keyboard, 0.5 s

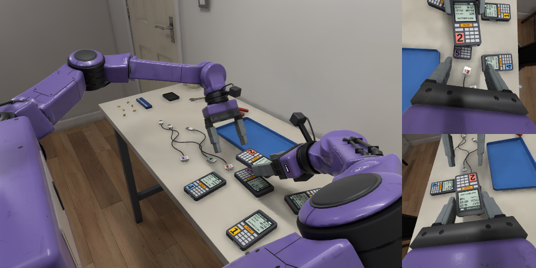R 148 428 571, -52 57 64, 78 0 63, 60. L 67 432 676, 25 81 -52, -91 1 -42, 76. Camera 1299, -2 50 86, 100 4 0

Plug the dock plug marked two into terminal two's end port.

R> d3 s4 x10 L> a5 f31 w7 k3 e4 l1
